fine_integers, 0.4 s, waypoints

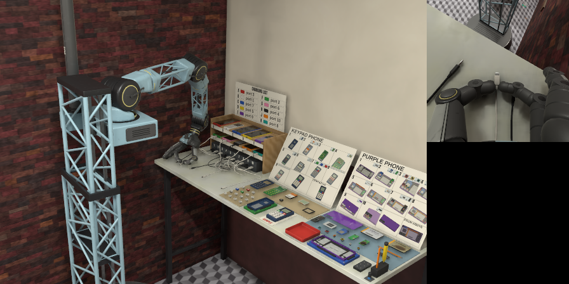R 571 331 9, -58 -18 -80, -46 88 14, 5, tips 0 -17 157, 30 100 174, 0 11 160, -30 116 164. Camera -784 -1840 1063, 55 76 -34, 81 -58 1
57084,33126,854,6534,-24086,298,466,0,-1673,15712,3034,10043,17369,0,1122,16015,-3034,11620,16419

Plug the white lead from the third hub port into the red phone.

57164,33055,2802,4982,-25019,355,0,0,-665,15252,3034,9543,17569,0,-379,15117,-3034,10687,17023
